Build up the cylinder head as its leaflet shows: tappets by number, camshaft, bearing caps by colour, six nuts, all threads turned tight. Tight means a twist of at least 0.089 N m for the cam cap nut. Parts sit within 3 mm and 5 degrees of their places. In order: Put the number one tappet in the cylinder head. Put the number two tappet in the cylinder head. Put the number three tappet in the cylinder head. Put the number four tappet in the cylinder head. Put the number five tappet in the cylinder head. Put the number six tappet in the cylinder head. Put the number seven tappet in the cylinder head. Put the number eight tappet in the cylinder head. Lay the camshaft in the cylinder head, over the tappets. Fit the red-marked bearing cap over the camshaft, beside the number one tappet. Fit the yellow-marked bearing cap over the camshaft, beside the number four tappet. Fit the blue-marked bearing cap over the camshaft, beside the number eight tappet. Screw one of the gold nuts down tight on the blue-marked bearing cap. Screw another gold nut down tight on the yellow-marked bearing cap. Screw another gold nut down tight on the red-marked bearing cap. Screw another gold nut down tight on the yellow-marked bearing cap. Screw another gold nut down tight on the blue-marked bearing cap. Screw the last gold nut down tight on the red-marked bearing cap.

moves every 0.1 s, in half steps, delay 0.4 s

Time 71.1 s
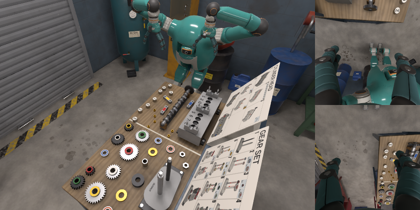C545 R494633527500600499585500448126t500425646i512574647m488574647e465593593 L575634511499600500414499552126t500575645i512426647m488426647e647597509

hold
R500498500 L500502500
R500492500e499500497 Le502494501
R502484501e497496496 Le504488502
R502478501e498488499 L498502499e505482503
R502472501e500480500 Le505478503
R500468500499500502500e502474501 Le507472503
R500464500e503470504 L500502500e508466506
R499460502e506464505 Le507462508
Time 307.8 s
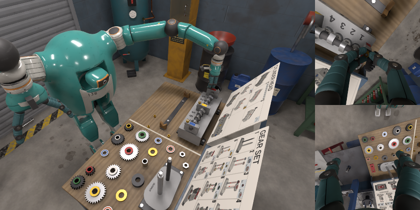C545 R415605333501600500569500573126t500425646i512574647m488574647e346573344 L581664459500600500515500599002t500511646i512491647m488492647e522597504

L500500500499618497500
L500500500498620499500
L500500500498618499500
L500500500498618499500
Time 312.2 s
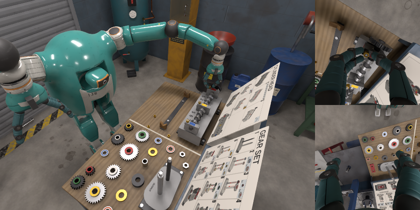C545 R415605333501600500569500573126t500425646i512574647m488574647e346573344 L581663459500600500600500498016t500517646i512484646m488484646e522599504

L497502501502386501500e497488501
L497504501502386501500
L498502499500386500500
L498502499500394500500
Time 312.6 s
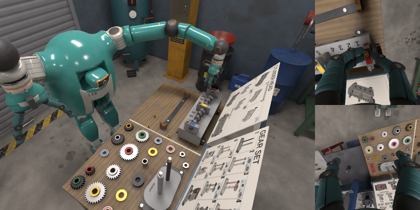C545 R415605333501600500569500573126t500425646i512574647m488574647e346573344 L581663459500600500567500575016t500517646i512484646m488484646e522598504

L500502500499432502500
hold
L500500500
hold
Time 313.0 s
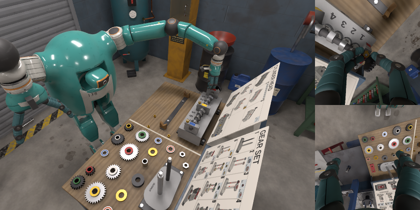C545 R415605333501600500569499573126t500425646i512574647m488574647e346573343 L580664459500600500487500599016t500517646i512484646m488484646e521596505

L500500500501498498500t500495500i500503500m500504500
L500500500501484498500i500504500m500505500
L500500500502468501500t500495500i500504500
L498500499502466501500t500495500i500504500m500505500
L498500499500474500500t500495500i500504500m500505500
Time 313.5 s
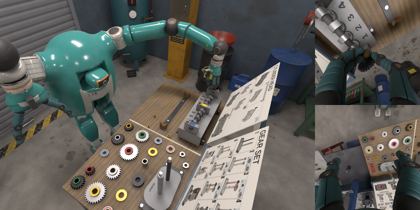C545 R415605333501600500569500573126t500425646i512574647m488574647e346573343 L580664459500600499468500595016t500517646i512484646m488484646e521596504

Lt500500499i500504500m500505500
L500500500500508500500i500499500m500506500
L500500500500552500500t500495498i500502499m500502499
L502500501500596500500t500491497i500504498m500503498
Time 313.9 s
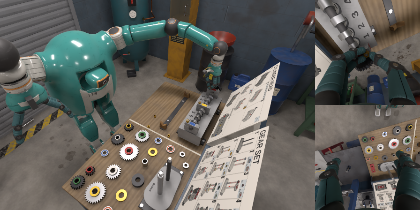C545 R415605333501600500569500573126t500425646i512574647m488574647e346573343 L580664459500600500451500587006t500512646i512488646m488489647e521596504

L502500501498614499500t500491497i500505498m500504497
L503500499498618499500t500492497i500506498m500506497
L503500499500620500500t500491497
L501500498500620500500i500506498m500507497e500502496
